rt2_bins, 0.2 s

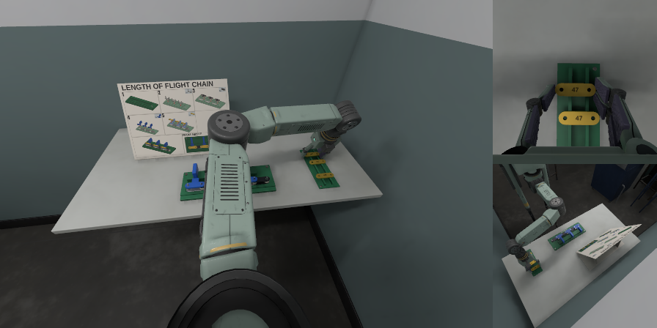R 779 -334 27, 37 2 -93, 4 -100 0, 67. Base. Camera 237 -7 531, 70 -6 -71, -8 -100 0

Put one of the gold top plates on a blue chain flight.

0 128 129 128 128 128 128 133 128 128 128
